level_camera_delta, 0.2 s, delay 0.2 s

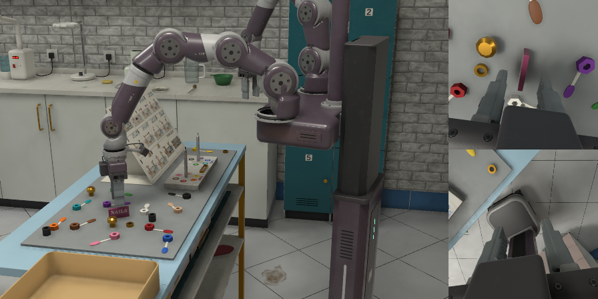R 99 453 2086, 0 100 1, 72 0 69, 48. L -317 628 1482, 0 100 0, -33 0 94, 42. Base. Camera 698, 0 31 95, 100 1 0

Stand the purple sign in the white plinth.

R500500500 L500506500501499500500 B500500500
